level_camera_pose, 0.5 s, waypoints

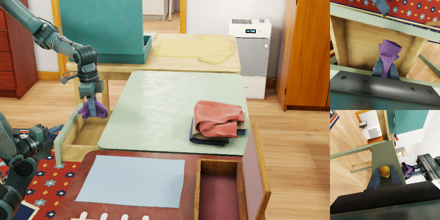R -371 745 1381, 64 1 77, 1 -100 0, 28. L -254 674 1399, 8 100 -1, 10 0 99, 13. Base. Camera 1414, 0 43 90, 100 0 0
R407686595564501577501400500028 L437668600508600499510500599013 B500500500

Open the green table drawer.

R406686595564500577501400499000 L437681599509600499511501599010
